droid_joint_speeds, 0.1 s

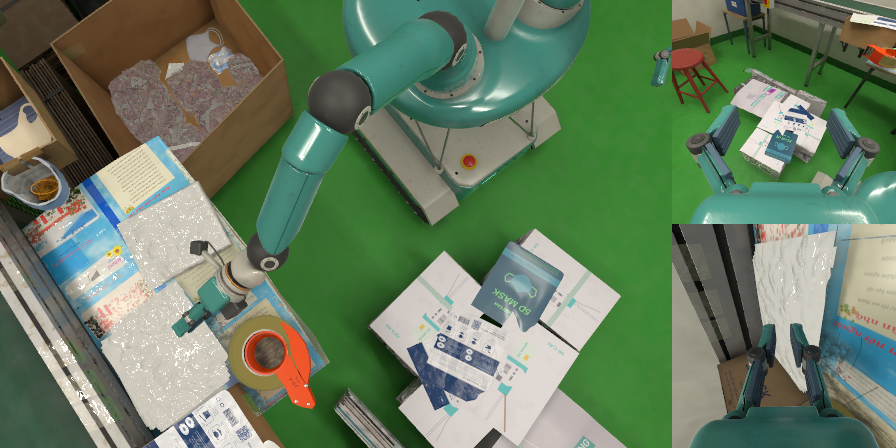R joints 73 29 87 48 -23 -132, 197 -880 701, 0 -87 -50, 0 50 -87, 19. L joints -13 -6 142 107 28 39, 416 28 897, 59 -75 -29, -78 -62 3, 96. Torso joints 281. Camera 406 -679 1809, -17 12 -98, 60 80 -1

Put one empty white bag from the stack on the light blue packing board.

[-0.07, -0.30, 0.63, -0.42, -0.27, 0.49, 0.80, 0.00, 0.00, 0.00, 0.00, 0.00, 0.00, 0.00, 0.000]
